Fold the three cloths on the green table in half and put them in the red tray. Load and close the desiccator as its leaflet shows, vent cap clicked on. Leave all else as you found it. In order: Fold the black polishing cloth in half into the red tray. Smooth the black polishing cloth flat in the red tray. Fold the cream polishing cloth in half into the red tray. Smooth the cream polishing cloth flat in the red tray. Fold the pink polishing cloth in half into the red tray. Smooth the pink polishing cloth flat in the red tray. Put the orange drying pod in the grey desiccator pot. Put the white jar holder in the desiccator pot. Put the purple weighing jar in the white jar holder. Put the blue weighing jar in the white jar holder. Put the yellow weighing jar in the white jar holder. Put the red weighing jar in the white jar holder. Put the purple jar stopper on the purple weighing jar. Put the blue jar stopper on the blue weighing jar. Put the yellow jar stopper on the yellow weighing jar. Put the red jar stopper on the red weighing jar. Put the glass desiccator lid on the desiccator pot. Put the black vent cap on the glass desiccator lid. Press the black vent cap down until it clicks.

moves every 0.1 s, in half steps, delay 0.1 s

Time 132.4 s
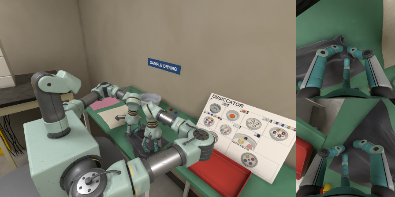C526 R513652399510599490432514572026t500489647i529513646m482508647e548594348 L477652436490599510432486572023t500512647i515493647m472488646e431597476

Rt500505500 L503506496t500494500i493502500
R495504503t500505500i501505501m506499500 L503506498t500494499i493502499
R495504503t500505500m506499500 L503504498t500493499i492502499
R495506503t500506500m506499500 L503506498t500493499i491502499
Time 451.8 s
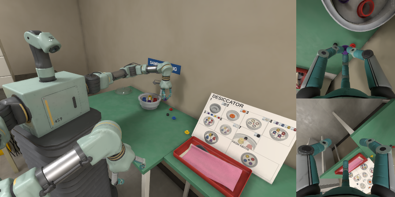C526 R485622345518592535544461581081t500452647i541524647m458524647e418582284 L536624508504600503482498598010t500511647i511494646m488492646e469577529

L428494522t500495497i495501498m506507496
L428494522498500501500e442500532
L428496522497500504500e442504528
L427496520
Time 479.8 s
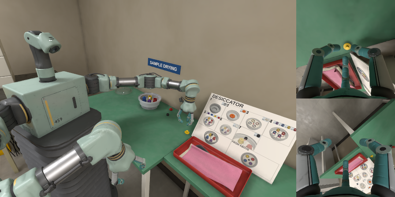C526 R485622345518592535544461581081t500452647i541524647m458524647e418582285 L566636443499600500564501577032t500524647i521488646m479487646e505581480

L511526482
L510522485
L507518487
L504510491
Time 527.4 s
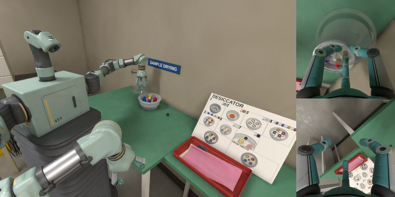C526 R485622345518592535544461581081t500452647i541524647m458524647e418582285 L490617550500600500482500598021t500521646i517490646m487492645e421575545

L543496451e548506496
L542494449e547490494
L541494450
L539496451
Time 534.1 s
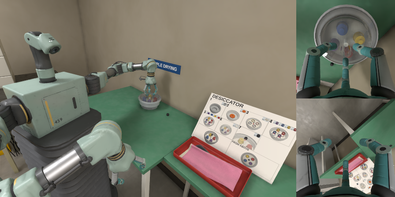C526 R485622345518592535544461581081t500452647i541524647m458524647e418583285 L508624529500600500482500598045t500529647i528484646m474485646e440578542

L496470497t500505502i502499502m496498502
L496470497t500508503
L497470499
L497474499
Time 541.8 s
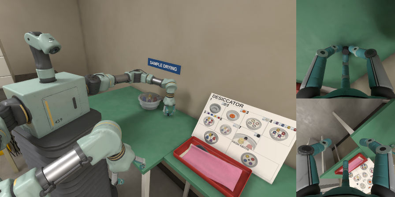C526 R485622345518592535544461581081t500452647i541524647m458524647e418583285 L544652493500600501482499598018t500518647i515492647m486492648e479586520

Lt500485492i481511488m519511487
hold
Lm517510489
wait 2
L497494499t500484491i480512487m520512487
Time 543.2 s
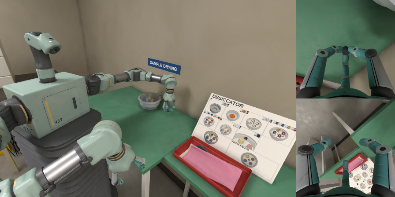C526 R485622345518592535544461581081t500452647i541524647m458524647e418583285 L543642494500600500482500598014t500516646i513492646m489493646e478583522

L492448507
L492448507
L491448505
L491448505
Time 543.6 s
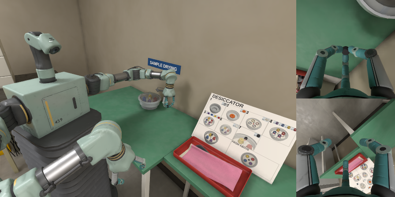C526 R485622345518592535544461581081t500452647i541524647m458524647e418583285 L542634495500600500482500598014t500516646i513492646m489493646e477581523

L491448505
L491448505
L491450505
L490450506
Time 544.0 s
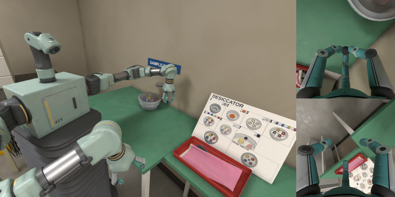C526 R485622345518592535544461581081t500452647i541524647m458524647e418583285 L541625496500600500482500598014t500516646i513492646m489493646e477579523

L489450509
L484452513t500479487i474516481m525516481
L477458520
L467468527
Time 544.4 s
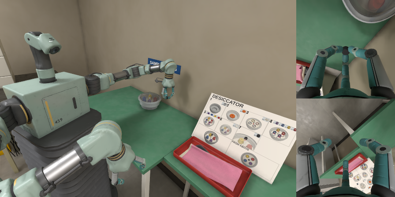C526 R485622345518592535544461581081t500452647i541524647m458524647e418583285 L539617498500600500482500598014t500516645i513492646m489493646e476578523

L459480537
L454488542
L453494542
L454496542
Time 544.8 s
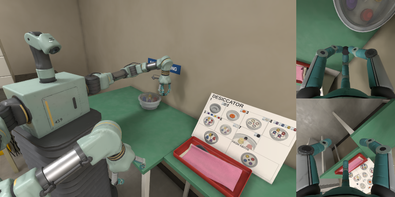C526 R485622345518592535544461581081t500452647i541524647m458524647e418583285 L533614505500600500482500598014t500516645i513492646m489493646e471577528

L455496539
L455496539t500479488i475517481
L453496540
L453496542
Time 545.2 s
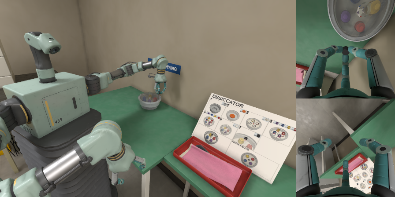C526 R485622345518592535544461581081t500452647i541524647m458524647e418583285 L525613512500600500482500598014t500516645i514493646m489493646e463577533

L453496542
L454496542
L454496542
L454496542e454490516
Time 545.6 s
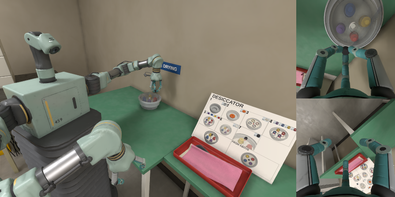C526 R485622345518592535544461581081t500452647i541524647m458524647e418583285 L517613520500600500482500598014t500516645i514493646m489493646e454577537

L455496539e451484516
L459498534e461490513
L467502527e466496510
L477506520e481506506
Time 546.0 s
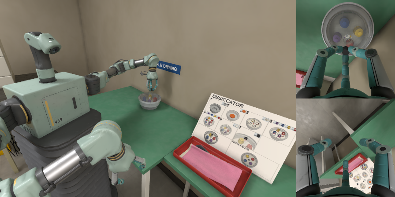C526 R485622345518592535544461581081t500452647i541524647m458524647e418583285 L510613527500600501482499598014t500516645i514493646m489493646e445574541

L485510511e490506503
L493510504e498506501
L496510500e500502500
L497506499
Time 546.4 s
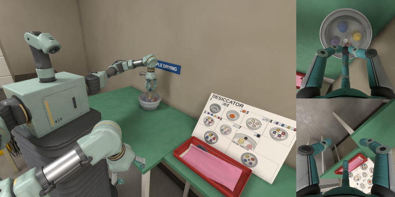C526 R485622345518592535544461581081t500452647i541524647m458524647e418583285 L508616529500600500482500598014t500516645i514493646m489493646e441575542

hold
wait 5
L497498499
L497500499
L499502498
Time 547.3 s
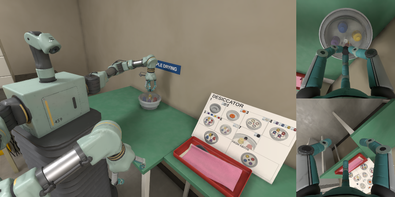C526 R485622345518592535544461581081t500452647i541524647m458524647e418583285 L508617530500600501482499598014t500516645i514493646m489493646e441575542

L499502498
L499502498
L497502499
L497502499
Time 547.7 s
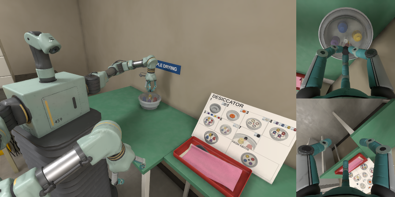C526 R485622345518592535544461581081t500452647i541524647m458524647e418583285 L509617529500600500482499598014t500516645i514493646m489493646e441576542

L497502499
L497502499
L497502499
L497498499
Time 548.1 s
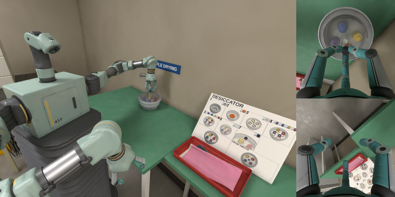C526 R485622345518592535544461581081t500452647i541524647m458524647e418583285 L509618529500600501482499598014t500516645i514493646m489493646e441576542

hold
hold
Lm524517482
hold
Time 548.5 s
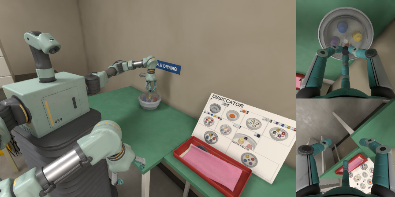C526 R485622345518592535544461581081t500452647i541524647m458524647e418583285 L509618529500600501482499598014t500516645i514493646m488493646e441576542

hold
hold
hold
L497500499
L497502499
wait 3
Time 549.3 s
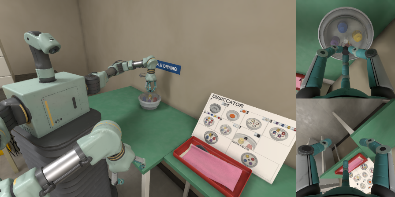C526 R485622345519592535544461581081t500452647i541524647m458524647e418583285 L509618529500600501482499598014t500516645i513493646m488493646e441576542

hold
L497498499
L496498497
hold
L496496500
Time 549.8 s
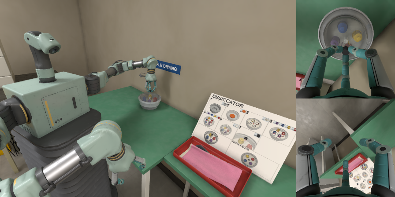C526 R485622345518592535544461581081t500452647i541524647m458524647e418583285 L509618529500600501482499598014t500516645i513493646m488493646e441576542

L496498500
L496500500
hold
L497500499
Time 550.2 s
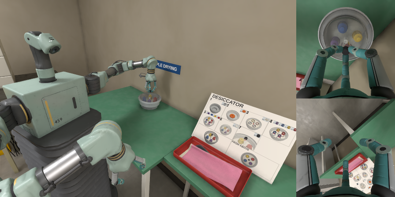C526 R485622345518592535544461581081t500452647i541524647m458524647e418583285 L508618529500600501482499598014t500516645i513493646m488493646e441576542

L497502499
L497504499
L497504499
L497504499
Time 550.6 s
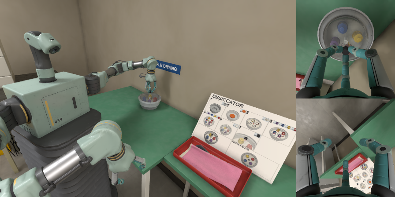C526 R485622345518592535544461581081t500452647i541524647m458524647e418583285 L508619529500600500482499598014t500516645i514493646m488493646e441576542

L497506499
L497508499
L497510499
L497510499498500501500
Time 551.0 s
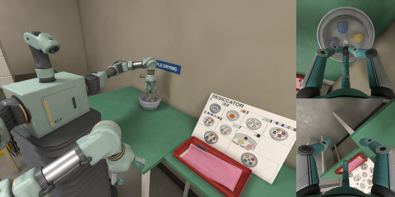C526 R485622345519592535544461581081t500452647i541524647m458524647e418583285 L508620529500600501482499598014t500516645i513493645m488494646e441577542

L497512499
L498512501
L497514502
hold
L497516502t500479488i474514481m526515480
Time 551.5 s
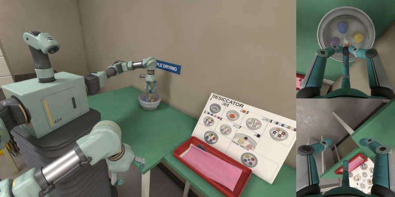C526 R485622345519592535544461581081t500452647i541524647m458524647e418583285 L508620529500600500482500598014t500516645i513493645m488494646e441577542

hold
L498498501500500500500
hold
hold
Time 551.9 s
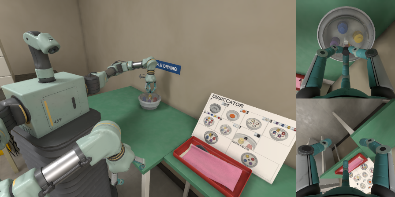C526 R485622345519592535544461581081t500452647i541524647m458524647e418583285 L508620529500600500482500598014t500516645i513492645m488494645e441577542

hold
hold
L498502501
L498506501
L498512501
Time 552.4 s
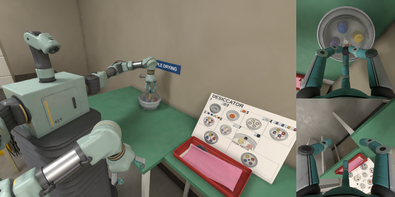C526 R485622345518592535544461581081t500452647i541524647m458524647e418583285 L508620529501600500482500598014t500516645i513492645m489494645e440577542

L498518501
L498522501
L498522501
L498524501
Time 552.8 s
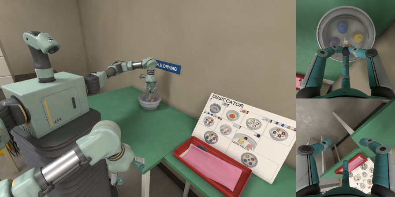C526 R485622345519592535544461581081t500452647i541524647m458524647e418583285 L509621529501600500482500598013t500516645i513493644m489494645e440577542

L498526501
hold
L497528504i474514484m525513483
hold
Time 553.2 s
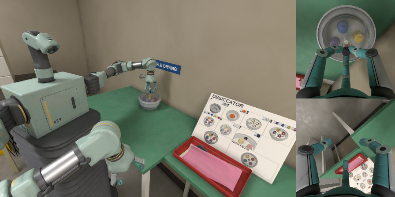C526 R485622344519592535544460580081t500452647i541524647m458524647e418583285 L509621529502600500482500598013t500517645i513494643m489495644e440577542

hold
L497530504
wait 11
L497532504
hold
L497534504
hold
hold
hold
hold
hold
hold
L500514504499500503500
L498524505
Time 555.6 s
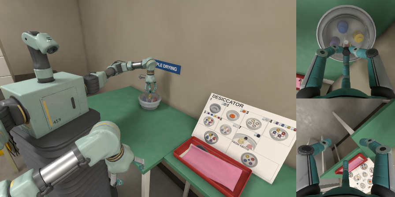C526 R485622344519592535544460580081t500452647i541524647m458524647e418583285 L509621529502600500482500598013t500517645i513494643m489496644e440577542

hold
L497522504
L497518504499500503500
L497514504
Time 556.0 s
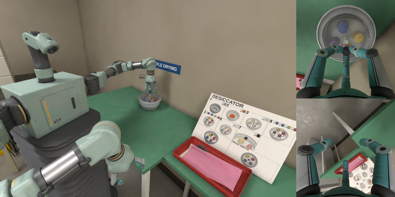C526 R485622344519592535544460580081t500452647i541524647m458524647e418583285 L509621529502600500482500598013t500517645i513494644m489495644e440577542

L497512504
L497508504
hold
hold
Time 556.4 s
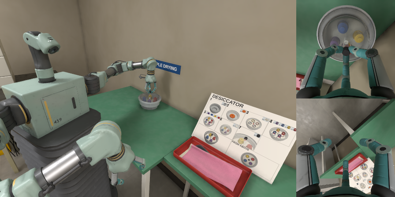C526 R485622345519592535544461581081t500452647i541524647m458524647e418583285 L509621529501600500482501598013t500517645i513493644m489495644e440577542

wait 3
L497506502
L497504502
L497502502
L498500501
L498498501
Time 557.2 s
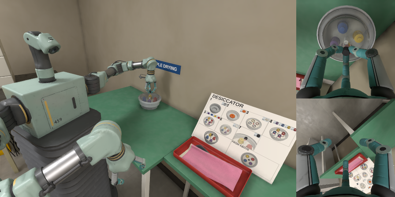C526 R485622345518592535544461581081t500452647i541524647m458524647e418583285 L509621529501600500482501598013t500517645i513493645m489495644e440576542

L498496501t500479489i474515482m526514482
L497494502
L496492500
Li474516480
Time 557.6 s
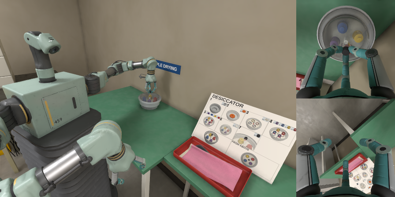C526 R485622345518592535544461581081t500452647i541524647m458524647e418583285 L509620529500600500482501598014t500517645i513492645m489494645e440576542

hold
L497496499
hold
hold
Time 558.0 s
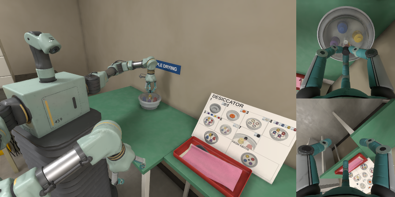C526 R485622345518592535544461581081t500452647i541524647m458524647e418583285 L509620530500600500482500598014t500517645i513492645m489494645e440576542

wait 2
L497496499
L497494499
L497492499
hold
L497494499
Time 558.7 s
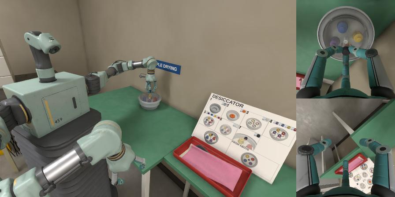C526 R485622345518592535544461581081t500452647i541524647m458524647e418583285 L509619530500600500482500598014t500517645i513492645m489494645e440576542

hold
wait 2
Li474517480m526515480
hold
hold
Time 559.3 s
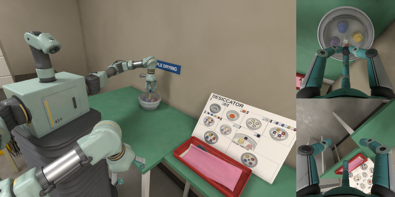C526 R485622345518592535544461581081t500452647i541524647m458524647e418583285 L509619530500600500482500598014t500517645i513492645m489495645e441576542

L497494499
L497492499
L497488499
L497486499
L496484497
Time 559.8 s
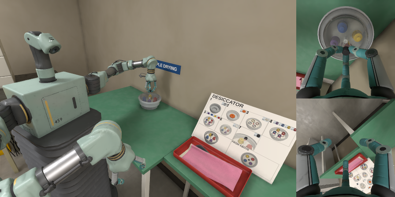C526 R485622345518592535544461581081t500452647i541524647m458524647e418583285 L509618530500600500482500598014t500517645i513492645m489495645e441575542

L495484498
L497486499
L497490499
L497492499
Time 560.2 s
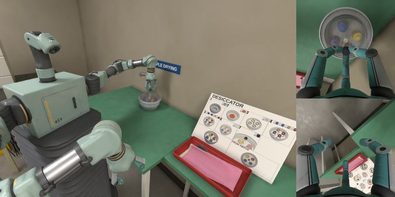C526 R485622345518592535544461581081t500452647i541524647m458524647e418583285 L509616530500600500482500598014t500517645i513492645m489495645e441574542

hold
hold
hold
Lt500479489i474518479
hold
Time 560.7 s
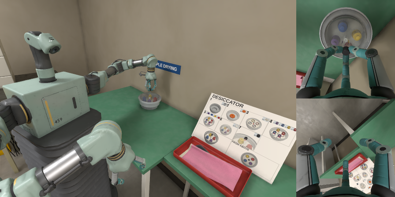C526 R485622345518592535544461581081t500452647i541524647m458524647e418583285 L509616530500600500482500598014t500517645i513492645m489495645e441574542

hold
L497498499499500498500
L497500499
L497502499495500496500
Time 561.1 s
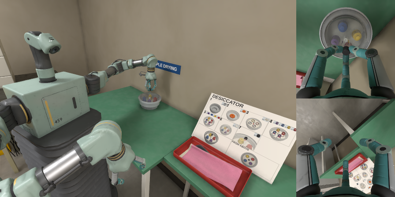C526 R485622345518592535544461581081t500452647i541524647m458524647e418583285 L509616530501600500482501598014t500518646i513493645m489495645e441574542

L497504499495500496500
L496506500494500494500
L497506499494500494500
L497504499494500494500i474517480m525515481
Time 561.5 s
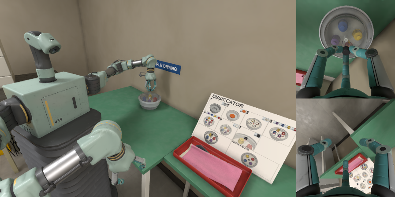C526 R485622345518592535544461581081t500452647i541524647m458524647e418583285 L509617530503600497482504598014t500518646i513493645m489495645e439575542

L497502499
hold
hold
hold
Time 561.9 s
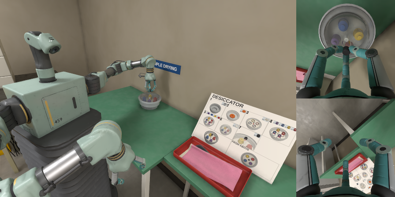C526 R485622345518592535544461581081t500452647i541524647m458524647e418583285 L509618530505600494482507598014t500518646i513493645m489495645e438577543

hold
L497498499
hold
L496500497
L496502497
hold
L497502499
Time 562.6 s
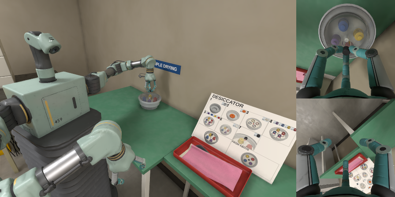C526 R485622345518592535544461581081t500452647i541524647m458524647e418583285 L509618529505600494482507598014t500518646i513493645m489495645e438577543

L497502499
L497502499
L497502499
L497502499
